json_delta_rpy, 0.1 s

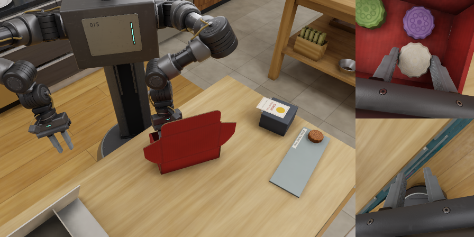R 516 -212 110, 33 21 -92, 5 -98 -21, 30. L 510 167 48, 39 6 -92, 16 -99 0, 52. Base. Camera 1230 106 938, -68 9 -73, 16 99 -3

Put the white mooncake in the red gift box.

{"left": {"position": {"x": 0.1, "y": 0.3, "z": -4.7}, "grip": 0.45}}
